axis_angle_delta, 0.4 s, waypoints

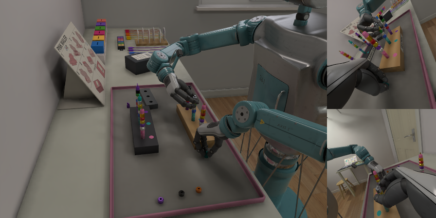R 436 1 120, -77 41 -50, 47 88 0, 9, tips 15 34 123, 23 57 124, 6 60 125. L 436 166 32, 0 0 -100, -66 75 0, 2, tips 16 -38 124, 24 -54 125, 6 -55 125. Base. Camera 686 693 547, -17 -83 -54, -98 18 3

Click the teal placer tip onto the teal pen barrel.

right position: 0.0 0.0 0.0; rotation: -0.91 0.40 0.06 0.1; gripper: 0.0; thumb: 0.0 0.2 0.0; index: 0.0 0.0 0.1; middle: 0.0 -0.4 -0.1
left position: 0.0 0.0 3.1; rotation: 0.01 -0.04 1.00 2.5; gripper: 0.0; thumb: 0.0 -0.6 -0.2; index: -0.1 0.2 -0.1; middle: 0.0 0.5 -0.2
